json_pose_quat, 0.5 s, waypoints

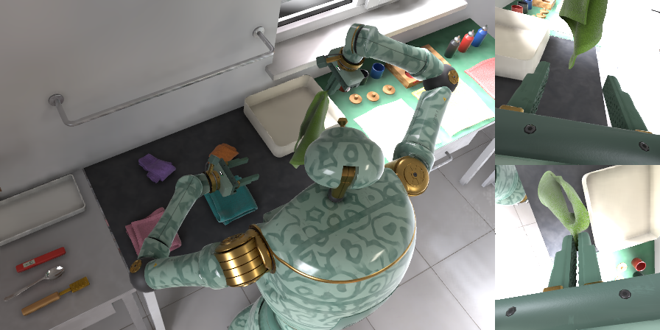R 394 -239 442, 17 9 -98, 99 -1 17, 5. L 397 11 189, -1 -99 -16, -100 1 1, 61. Base. Camera -288 493 1451, 46 -32 -83, -49 -87 6
{"right": {"position": [0.394, -0.239, 0.442], "rotation": [0.028, 0.705, 0.702, 0.095], "gripper": 0.005}, "left": {"position": [0.397, 0.011, 0.189], "rotation": [0.462, 0.538, -0.541, 0.452], "gripper": 0.061}, "base": [0.000, 0.000, 0.000]}

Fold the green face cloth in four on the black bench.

{"right": {"position": [0.394, -0.239, 0.443], "gripper": 0.007}}
